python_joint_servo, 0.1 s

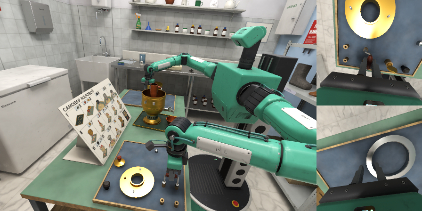R joints 102 58 -113 91 -83 77 -48, 619 -413 49, 0 0 -100, -98 21 0, 34. L joints 115 81 -122 114 91 -82 25, 470 465 58, 0 0 -100, -13 -99 0, 14. Torso joints 536. Base. Camera 557 852 541, -3 -90 -44, -100 0 8
right.servo_j([1.789, 1.014, -1.974, 1.580, -1.455, 1.350, -0.831])
right.gripper.move(0.034)
left.servo_j([2.009, 1.416, -2.127, 1.994, 1.582, -1.431, 0.431])
left.gripper.move(0.014)
torso.move(0.536)
base.move(0.000, 0.000, 0.000)

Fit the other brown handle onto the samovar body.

left.servo_j([2.038, 1.412, -2.086, 1.995, 1.617, -1.494, 0.408])
left.gripper.move(0.000)
